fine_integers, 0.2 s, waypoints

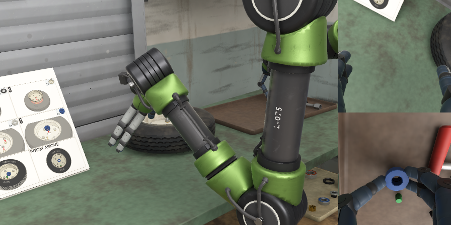R 704 -593 33, 0 0 -100, -97 -22 0, 25, tips 0 -20 143, 12 23 146, -12 22 146. L 509 219 152, 59 0 -81, 28 -94 20, 126, tips 0 76 145, 12 -74 147, -12 -74 146. Base. Camera -344 849 505, 72 -63 -29, -66 -75 -4
70419,-59279,3309,-24551,19558,64,2495,0,-1978,14315,1152,2260,14605,-1151,2194,14586,50922,21887,15228,28512,5019,9223,12610,0,7556,14515,1152,-7386,14673,-1151,-7368,14643,0,0,0

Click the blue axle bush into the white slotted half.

70482,-58462,5749,-24804,19234,89,1042,0,966,12852,1152,-545,13407,-1151,-518,13475,50931,21886,15220,28500,5023,9217,12610,0,7573,14492,1151,-7355,14661,-1152,-7360,14673,1,16,2
